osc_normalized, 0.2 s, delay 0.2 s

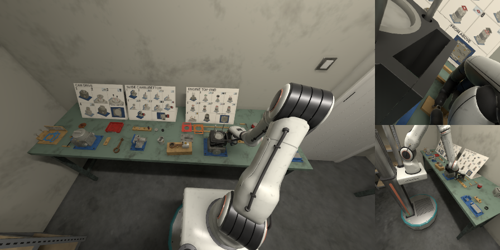R 582 -143 807, 5 1 -100, 99 12 5, 0, tips 24 52 154, 26 80 157, 9 62 98, -14 58 86, -31 57 78. Base. Head 3 49. Camera 19 160 1634, 65 3 -76, 5 -100 0

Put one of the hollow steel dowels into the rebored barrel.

[0.000, 0.002, 0.099, 0.000, 0.000, 0.000, 1.00, 0.000, 0.000, 0.000, 0.000, 0.000, 0.000, 0.000, 0.000, 0.000, 0.000, 0.000, 0.000, 0.000, 0.000, 0.000, 0.000, 0.000, 0.000, 0.000, 0.000]
